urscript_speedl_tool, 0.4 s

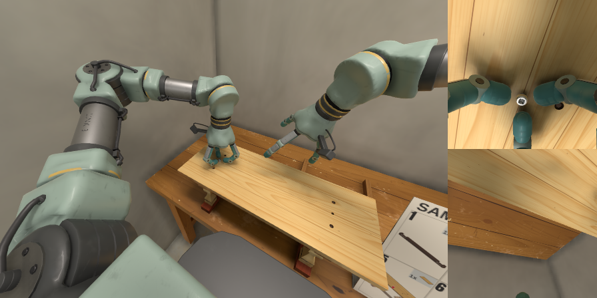R 196 285 353, -19 92 35, -83 -34 45, 142, tips 0 -82 147, 71 41 146, -71 41 147. L -15 382 384, -4 100 -2, -25 1 97, 24, tips 0 20 132, 18 -10 132, -17 -10 132. Base. Head 32 40. Camera 575, 0 65 76, 100 0 0

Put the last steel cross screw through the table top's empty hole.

speedl(in_tool([0.000, 0.000, 0.000, 0.00, 0.00, 0.00]), a=5) # right
rq_move(0) # right
set_thumb([0.000, 0.000, 0.000]) # right
set_index([0.000, 0.000, 0.000]) # right
set_middle([0.000, 0.000, 0.000]) # right
speedl(in_tool([0.003, -0.002, -0.086, 0.00, 0.00, 0.00]), a=5) # left
rq_move(213) # left
set_thumb([0.000, 0.000, 0.000]) # left
set_index([0.000, 0.000, 0.000]) # left
set_middle([0.000, 0.000, 0.000]) # left
set_base([0.000, 0.000, 0.000])
set_head([0.00, 0.00])
